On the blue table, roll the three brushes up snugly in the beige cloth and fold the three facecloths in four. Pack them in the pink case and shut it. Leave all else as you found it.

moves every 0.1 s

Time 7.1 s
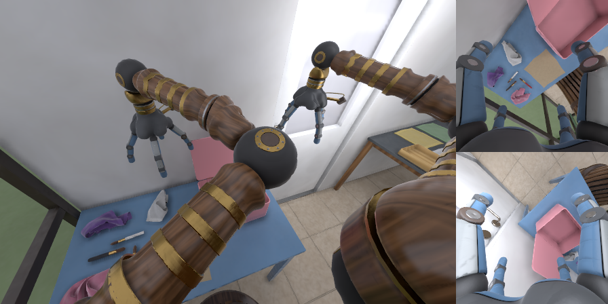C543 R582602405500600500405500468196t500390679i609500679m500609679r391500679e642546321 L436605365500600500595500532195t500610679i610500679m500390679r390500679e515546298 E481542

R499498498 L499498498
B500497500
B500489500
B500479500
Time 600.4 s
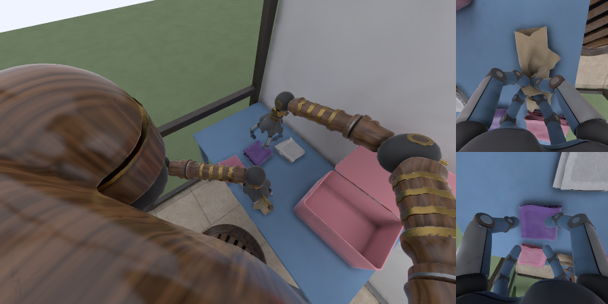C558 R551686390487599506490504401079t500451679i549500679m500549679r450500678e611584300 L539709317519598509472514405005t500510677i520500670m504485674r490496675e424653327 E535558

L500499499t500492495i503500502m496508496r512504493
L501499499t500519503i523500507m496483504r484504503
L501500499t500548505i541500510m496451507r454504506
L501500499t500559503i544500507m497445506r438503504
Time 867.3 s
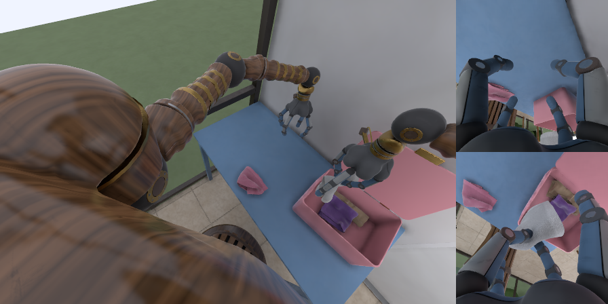C558 R605639308497600498550499413006t500489678i616500677m499515679r384500677e664548225 L590677399497597474577518562109t500564679i564500679m500436679r436500679e500575378 E535558

hold
R503499495500505500500 L499494494500496499500
R507500490500510500500 L499490490499493499500
R509500488499511500500 L499487489499493499500
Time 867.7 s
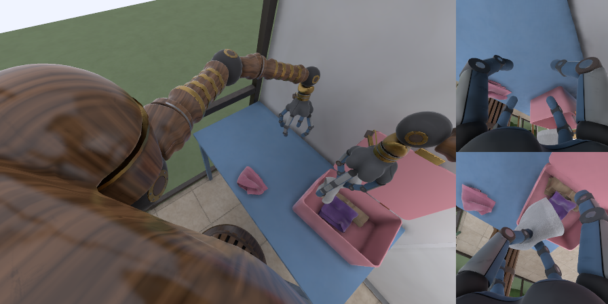C558 R607640306497600498541499409006t500489678i616500677m500515679r384500677e665548222 L590675396500596474572518567109t500564679i564500679m500436679r436500679e497574379 E535558

R509499489499511500500 L499487488499493498500
R509500490499511500500 L499489488499492498500
R509500490499511499500 L499490488499492498500e495497504
R509500489499512499500 L499489489498493499500
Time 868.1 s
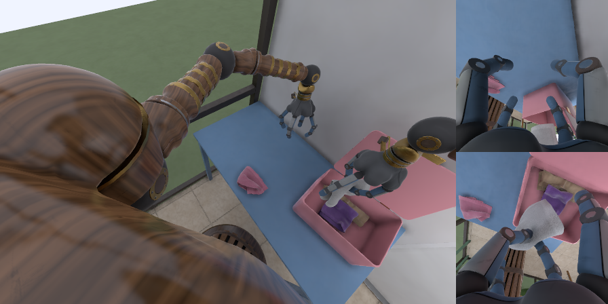C558 R611640302496600497527498404006t500489678i616500677m500515679r384500677e665547216 L591670392505596473565517574109t500564679i564500679m500436679r436500679e491570382 E535558

R508499489499511500500 L499488489498493499500
R509499489499511500500 L499488488499493498500
R508500489499511500500 L499489488499492498500
R508500489499511500500 L499488488498492498500
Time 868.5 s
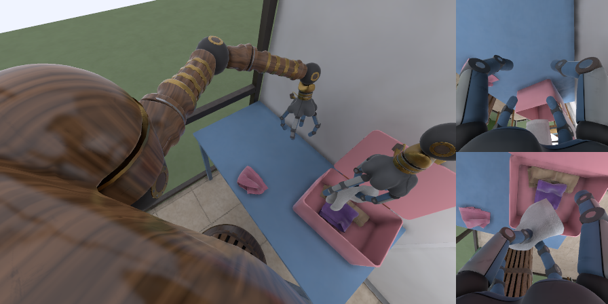C558 R616640297495600496508497400006t500489678i616500677m501515679r384500677e666547209 L591665386511595472556517581109t500564679i564500679m500436679r436500679e486567384 E535558

R509500490499511500500 L499488489498493498500
R509500490499511500500 L499489489499493499500
R508500490499511500500 L499490489499493499500
R506501491498511500500 L499491488499494498500e495496501
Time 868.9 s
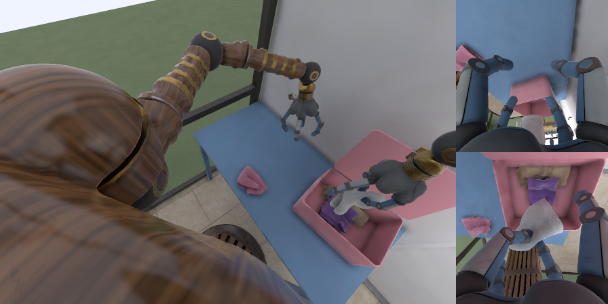C558 R620641292494600495491495401006t500489678i616500677m501515679r384500677e666547203 L592661382516595472547517587109t500564679i564500679m500436679r436500679e481565385 E535558

R504503493497511500500e501507500 L499492488499495498500
R503504495497511500500 L499492489500495499500
R503504495498511500500 L499494489500495499500
R503503494498511500500 L499492489499495499500
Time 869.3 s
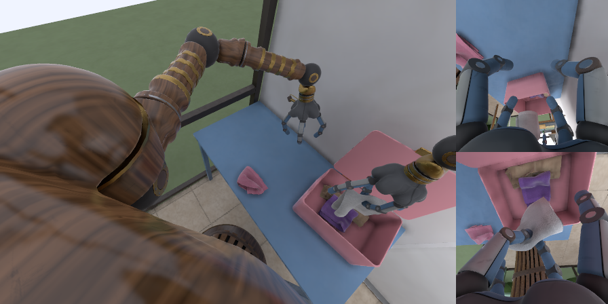C558 R622644290493599493474491404006t500489678i616500677m502515679r384500677e666549201 L592659377520594474540517590109t500564679i564500679m500436679r436500679e478562386 E535558

R502504493497511500500 L499493488499495499500
R503503494497510500500 L499492487500496498500
R503503495497510500500 L499493488500496498500e499495501
R503504494498511501500 L499493489500495499500e500495501
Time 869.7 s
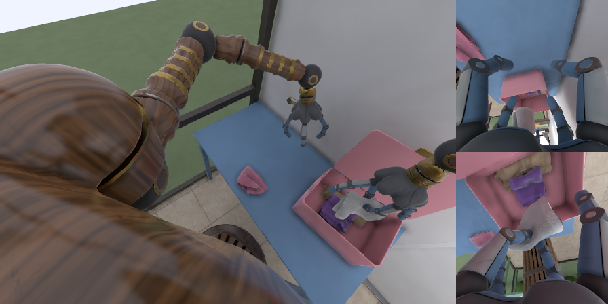C558 R624646287491599490459487410006t500489678i616500677m502515679r384500677e666549200 L593656372523594475534516593109t500564679i564500679m500436679r436500679e476558386 E535558

R503503494498511501500 L500492489500495499500e499497500
R503503494497511500500 L500492488499495499500
R502504494497511500500 L499493488499495499500
R502504495498511500500 L499493489500496498500
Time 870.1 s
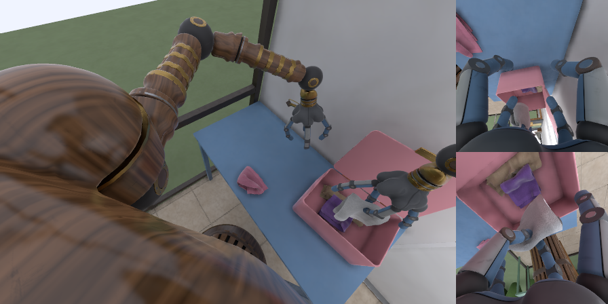C558 R626649285488599488444483419006t500489678i616500677m503515679r384500677e666551198 L593654367527594477527516595109t500564679i564500679m500436679r436500679e474556386 E535558

R503503494498511501500 L499493489500496498500
R503503494497510501500 L499493488500495499500
R502505494497510500500 L499493488500495499500
R501509496496510501500 L499494492
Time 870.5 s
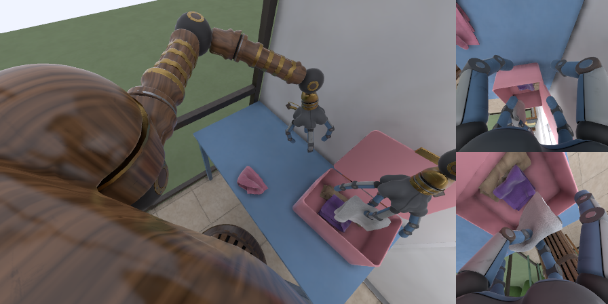C558 R627652282484598486432479430006t500489678i616500677m503515679r384500677e666552196 L593652362530593479520515597109t500564679i564500679m500436679r436500679e473553387 E535558

R500514498494509503500 L499496497499499499500
R498517500493508504500
R498518500493507504500 L499499500500500500500
R497517499493507504500
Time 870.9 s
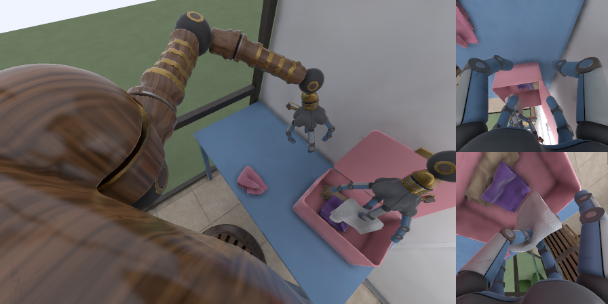C558 R627659282477595479426469440006t500489678i616500677m503515679r384500677e666558200 L594651362530593478520516597109t500564679i564500679m500436679r436500679e473553386 E535558

R498516498494507504500 L498498499
R498509498496504502500 Le502502500
R498502499e500509506
Re500507504
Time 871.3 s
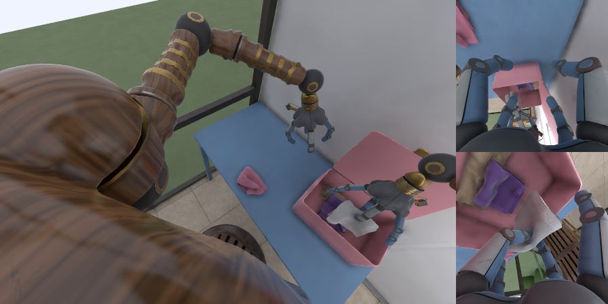C558 R627664281472593475424463447006t500490678i616500677m503515679r384500677e666562203 L593652362530593479520516597109t500564679i564500679m500436679r436500679e473553387 E535558

hold
hold
R499498500500501500500
L498498500
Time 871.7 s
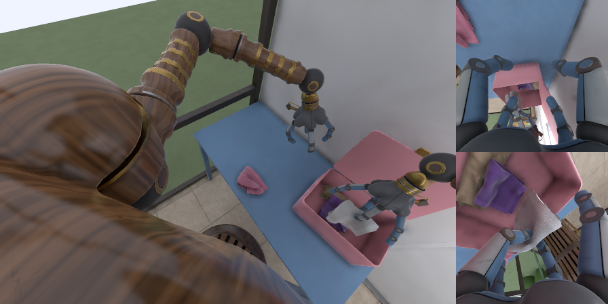C558 R627664281472593475423463447006t500490678i616500677m503515679r384500677e666562202 L593651362530593479520516597109t500564679i564500679m500436679r436500679e473553387 E535558

L497498500
hold
hold
hold
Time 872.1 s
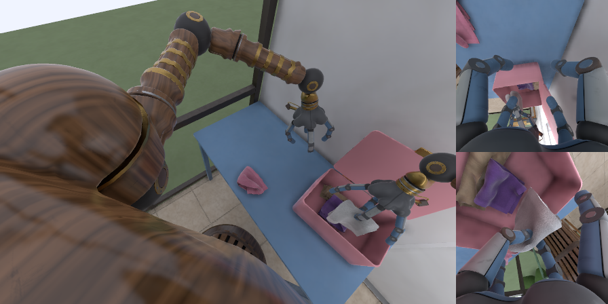C558 R627664281472593475423463447006t500490678i616500677m503515679r384500677e666562202 L593651362530593479520516597109t500564679i564500679m500436679r436500679e472553387 E535558

hold
hold
hold
hold
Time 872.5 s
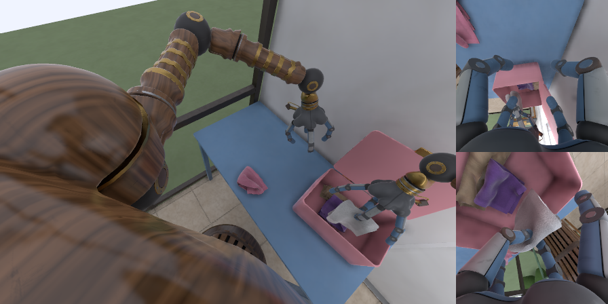C558 R627664281472593475423463447006t500490678i616500677m503515679r384500677e666562202 L593651362530593479520516597109t500564679i564500679m500436679r436500679e472553387 E535558

hold
hold
hold
hold
